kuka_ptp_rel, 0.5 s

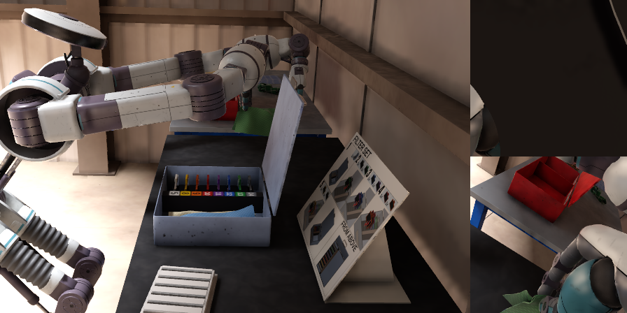R joints 133 0 -84 71 108 -64 -20, 716 344 1027, 0 -1 -100, 0 100 -1, 0, tips 22 54 150, 31 71 154, 6 67 152. L joints 131 37 -81 45 121 -96 -78, 903 340 1024, -1 0 -100, 2 100 0, 0, tips 23 -52 151, 32 -69 154, 6 -64 152. Torso joints 307. Base. Camera 593 -1654 1535, 4 94 -34, 100 -3 3

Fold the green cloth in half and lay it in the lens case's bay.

R: PTP_REL {A1 0.33, A2 0.58, A3 0.31, A4 1.07, A5 -0.05, A6 -0.23, A7 0.70}
L: PTP_REL {A1 0.27, A2 0.60, A3 0.35, A4 1.56, A5 -0.02, A6 0.03, A7 1.16}
